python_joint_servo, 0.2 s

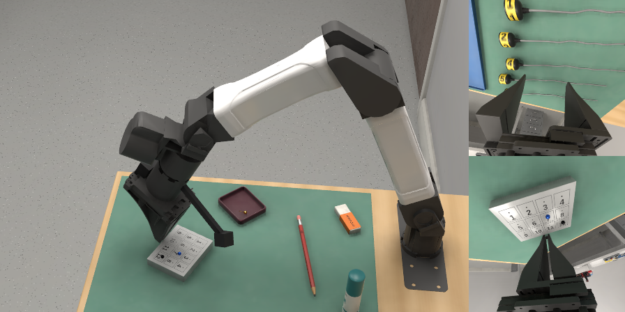R joints 5 24 98 32 95 31, 497 -252 828, 44 -5 -90, 42 89 15, 5. L joints -1 23 79 77 88 6, 396 293 912, 2 -4 -100, -11 99 -4, 75. Camera 315 614 1797, 5 -74 -67, -100 -9 1
right.servo_j([0.095, 0.421, 1.713, 0.558, 1.665, 0.547])
right.gripper.move(0.005)
left.servo_j([-0.010, 0.403, 1.373, 1.348, 1.534, 0.097])
left.gripper.move(0.075)

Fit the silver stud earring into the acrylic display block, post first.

right.servo_j([0.095, 0.412, 1.720, 0.559, 1.665, 0.552])
right.gripper.move(0.004)
